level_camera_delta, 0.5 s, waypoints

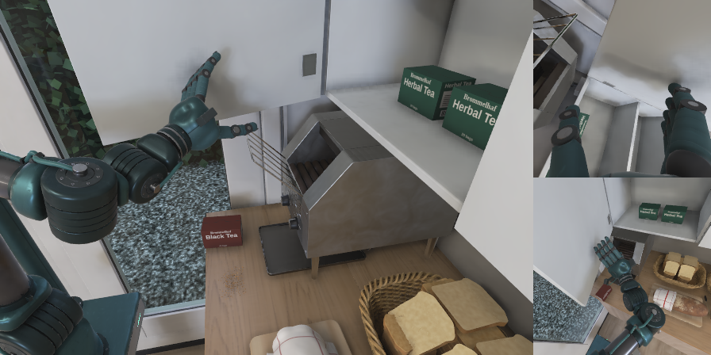R -87 184 591, 52 -18 83, -54 -82 16, 126, tips 0 -76 144, 35 74 147, 12 74 147, -12 74 147, -35 74 147. Camera 1606, -3 54 84, 100 5 0

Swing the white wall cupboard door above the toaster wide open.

R446537575500477542500t500500500i500501499m500500500r500501500l500501499
